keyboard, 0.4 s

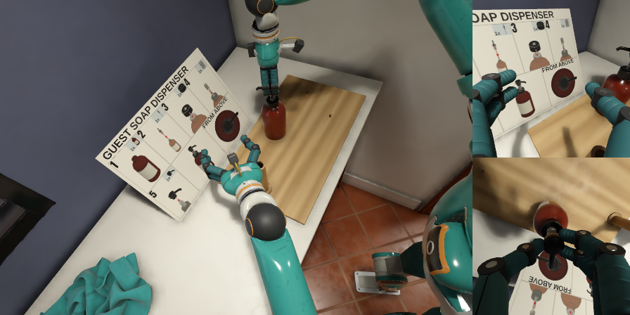R 1 549 555, 1 100 -5, -6 -5 -100, 15, tips 0 -16 145, 12 17 146, -12 16 146. L -122 556 370, -39 24 89, 92 1 40, 84, tips 0 51 145, 12 -50 147, -12 -50 147. Base. Camera 765, -15 84 52, 99 17 0

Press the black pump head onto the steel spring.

R> r1 z3 thumb 0 -27 12 index 0 22 8 middle 0 22 9
